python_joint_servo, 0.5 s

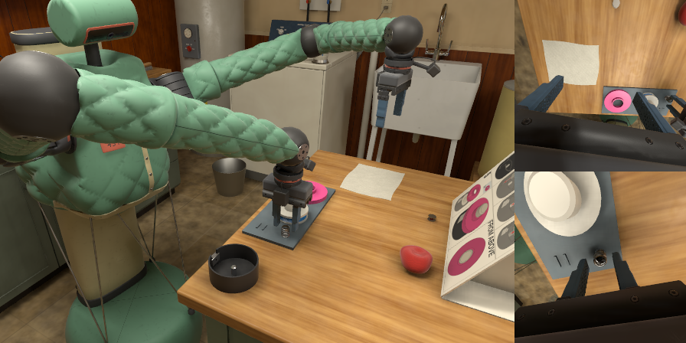R joints 116 15 -117 108 -70 65 -18, 660 100 827, 0 0 -100, 98 18 0, 38. L joints 122 60 -107 98 107 -98 37, 760 428 1037, 0 0 -100, 0 -100 0, 110. Torso joints 468. Camera 1092 -542 1375, -56 69 -46, 78 63 0
right.servo_j([2.028, 0.267, -2.036, 1.881, -1.226, 1.143, -0.312])
right.gripper.move(0.038)
left.servo_j([2.123, 1.042, -1.862, 1.705, 1.860, -1.718, 0.645])
left.gripper.move(0.110)
torso.move(0.468)

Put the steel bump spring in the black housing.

right.servo_j([2.016, 0.264, -2.044, 1.883, -1.242, 1.130, -0.305])
left.servo_j([2.123, 1.042, -1.862, 1.706, 1.860, -1.719, 0.646])
